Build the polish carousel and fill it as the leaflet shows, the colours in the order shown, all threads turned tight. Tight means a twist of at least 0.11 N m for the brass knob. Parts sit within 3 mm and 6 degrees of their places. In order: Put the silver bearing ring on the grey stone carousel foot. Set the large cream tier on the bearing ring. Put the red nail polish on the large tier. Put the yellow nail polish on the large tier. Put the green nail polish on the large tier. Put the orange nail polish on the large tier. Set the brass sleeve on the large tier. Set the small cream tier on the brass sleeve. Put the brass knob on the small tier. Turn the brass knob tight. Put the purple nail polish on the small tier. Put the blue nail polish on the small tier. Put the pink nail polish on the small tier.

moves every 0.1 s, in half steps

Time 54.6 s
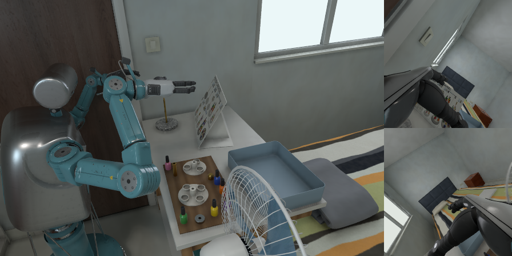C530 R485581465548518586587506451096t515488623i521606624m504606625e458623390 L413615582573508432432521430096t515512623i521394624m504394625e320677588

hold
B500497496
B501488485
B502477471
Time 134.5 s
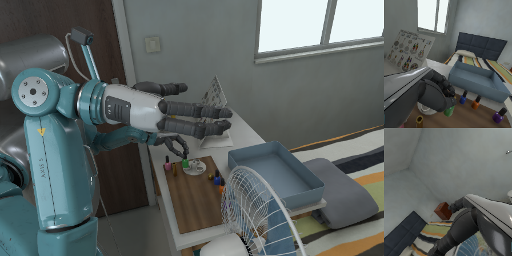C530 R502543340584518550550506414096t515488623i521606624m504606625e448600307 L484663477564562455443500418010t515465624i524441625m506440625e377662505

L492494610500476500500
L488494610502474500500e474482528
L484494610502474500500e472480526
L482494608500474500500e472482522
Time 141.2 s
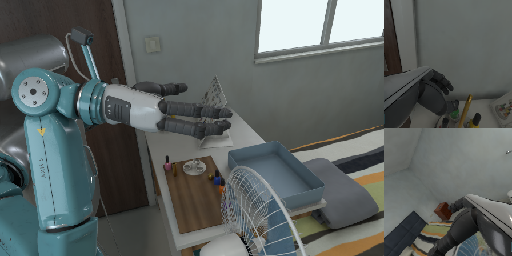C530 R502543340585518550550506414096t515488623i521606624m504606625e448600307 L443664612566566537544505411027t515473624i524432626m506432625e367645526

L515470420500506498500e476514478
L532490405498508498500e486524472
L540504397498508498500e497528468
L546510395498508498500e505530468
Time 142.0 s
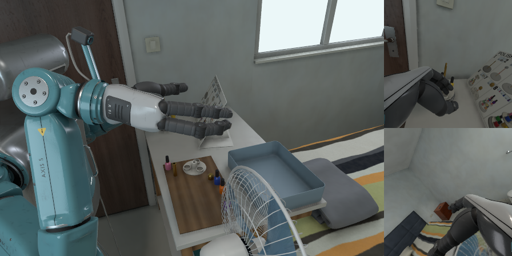C530 R502543340585518550550506414096t515488623i521606624m504606625e448600307 L459662569571564529536503407028t515474624i524432626m506431625e366655514

L546512397498508500500e527528468
L546512399498508498500e529526468
L546512399500508498500e531526467
L544512397500508498500e535526463
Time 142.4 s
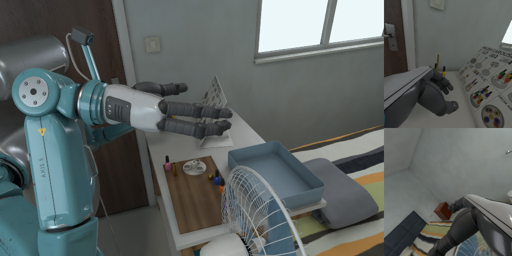C530 R502543340585518550550506414096t515488623i521606624m504606625e448600307 L468665547573564526531503405028t515474624i524432626m506431625e372661507

L546512397498508500500e539524461
L546512397498508500500e541522459
L546512399498506498500e543520455
L544512399498506498500e543520451
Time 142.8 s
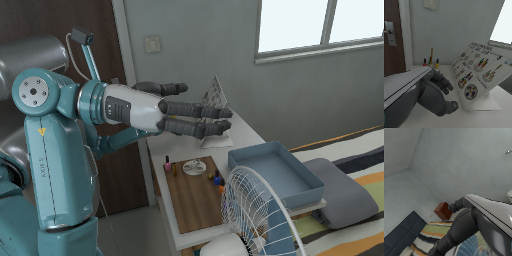C530 R502543340585518550550506414096t515488623i521606624m504606625e448600307 L478667525574563522527502404028t515474624i524431626m506431625e381666498

L546512397500508498500e543516451
L546512397500508500500e543514449
L546512397498508498500e547506463
L546512397498508498500e548502473
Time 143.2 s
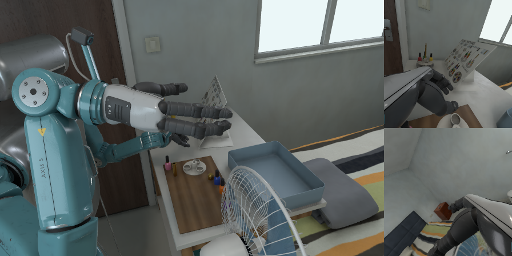C530 R502543339585518550550506414096t515488623i521606624m504606625e448600307 L486669506576563518522501403028t515474624i524432626m506431625e390668488

L544512399500508500500e552496479
L544512399498508500500e556494473
L546512399498508498500e553496459
L546512397498508498500e547496443
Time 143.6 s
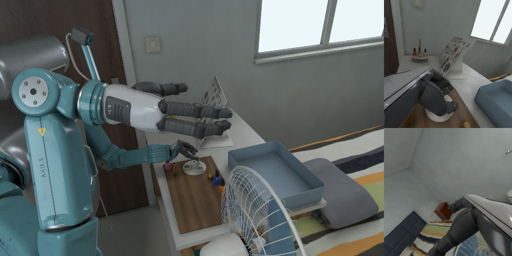C530 R502543340585518550550506414096t515488623i521606624m504606625e448600307 L496672484577562514517501402028t515474624i524432626m506431625e402668481

L544512397498508500500e545492437
L540510405498506500500e541488441
L535510419500506498500
L527506440
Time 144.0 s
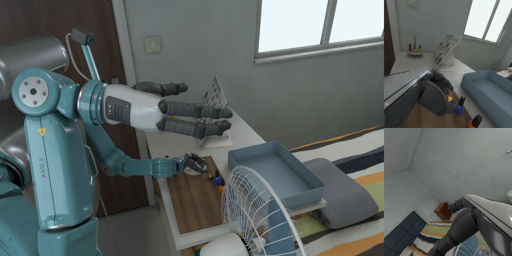C530 R502543339585518550550506414096t515488623i521606624m504606625e448600307 L505674462578561511513501401028t515474624i524432626m506431625e410665469

L517504462498504500500e520492484
L508502480e516494502
L504502492e512496510
Le508496510
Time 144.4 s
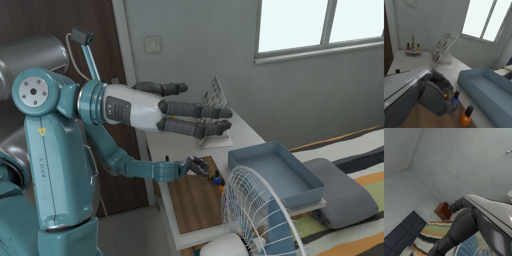C530 R502543340585518550550506414096t515488623i521606624m504606625e448600307 L507675458578561509512500401028t515474624i524432626m506431625e414664467

hold
hold
hold
L508508496
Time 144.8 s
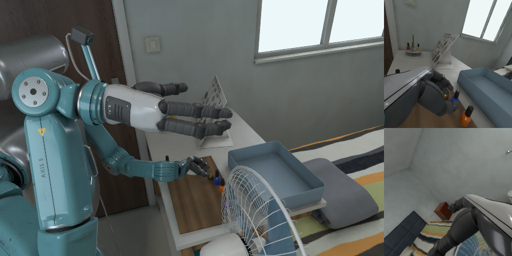C530 R502543340584518550550506414096t515488623i521606624m504606625e448600307 L507675458578562509511500401028t515474624i524432626m506431625e414664468

L520516492
L536524487e528486490
L544530485e542478497
L542530487e546476503
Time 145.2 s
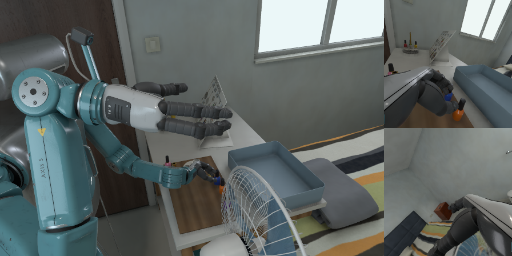C530 R502543339585518550550506414096t515488623i521606624m504606625e448600307 L515680456578562509512500401028t515474624i524432626m506431625e420661466

L536524493e540478505
L528520496e528484500
L522516500t500497500i500504500m500503500
L518514500500502500500t500494500i500506500m500505500
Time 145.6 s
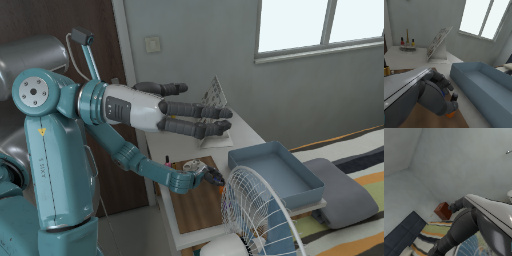C530 R502543340585518550550506414096t515488623i521606624m504606625e448600307 L520684455578562509512500401027t515474624i524432626m506432625e427657466

L516510500i500506500m500505500e514490500
L510506500t500496500i500506500m500505500e512490502
Lt500496500i500506500m500505500
L498502500500500500500t500496500i500507500m500505500
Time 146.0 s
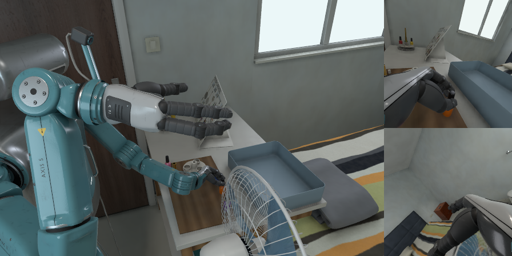C530 R502543340585518550550506414096t515488623i521606624m504606625e448600307 L522686455578561509511500401013t515468624i524441626m506439625e428655466

L498500500t500498500i500507499m500505500
Li500503499m500501499
Lt501492497i499503498m500502498
Lt502486496i499505498m500504498
